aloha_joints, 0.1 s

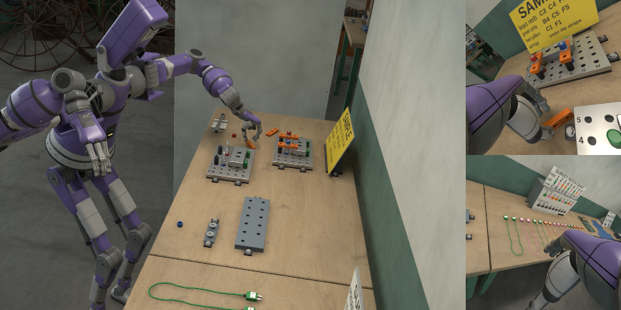R joints 145 93 -77 124 -98 102 -132, 375 -406 318, 0 0 -100, 92 -38 0, 96, tips 15 -12 123, 21 106 124, 4 106 125, -13 107 122. L joints 124 91 -113 119 43 -71 88, 428 461 52, 0 0 -100, -67 -74 0, 26, tips 15 -27 125, 24 -67 126, 6 -67 126, -10 -40 66. Torso joints 426. Base. Camera 1177 -1189 954, -39 78 -48, 87 48 7
[2.156, 1.586, -1.979, 2.081, 0.755, -1.240, 1.543, 0.27, 0.015, -0.027, 0.125, 0.024, -0.067, 0.126, 0.006, -0.067, 0.126, -0.010, -0.040, 0.066, 2.533, 1.617, -1.352, 2.162, -1.704, 1.777, -2.301, 1.00, 0.015, -0.012, 0.123, 0.021, 0.106, 0.124, 0.004, 0.106, 0.125, -0.013, 0.107, 0.122, 0.426, 0.000, 0.000, 0.000]

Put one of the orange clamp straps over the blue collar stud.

[2.127, 1.573, -1.994, 2.061, 0.730, -1.227, 1.597, 0.27, 0.015, -0.026, 0.125, 0.024, -0.067, 0.126, 0.006, -0.067, 0.126, -0.010, -0.040, 0.066, 2.534, 1.617, -1.352, 2.162, -1.704, 1.777, -2.301, 1.00, 0.015, -0.012, 0.123, 0.021, 0.106, 0.124, 0.004, 0.106, 0.125, -0.013, 0.107, 0.122, 0.426, 0.000, 0.000, 0.000]
